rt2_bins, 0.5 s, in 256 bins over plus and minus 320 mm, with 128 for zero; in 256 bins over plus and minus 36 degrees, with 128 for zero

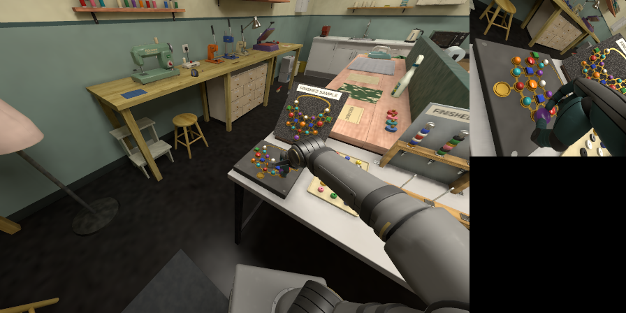R 448 52 97, 0 0 -100, 100 2 0, 9, tips 15 23 91, 15 53 93, 6 37 54. Base. Head 8 42. Camera 38 170 528, 73 10 -68, 14 -99 0

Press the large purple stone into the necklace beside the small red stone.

0 137 151 115 129 128 139 255 128 128 128 128 128 128 128 128 128 128 128 128 128 128
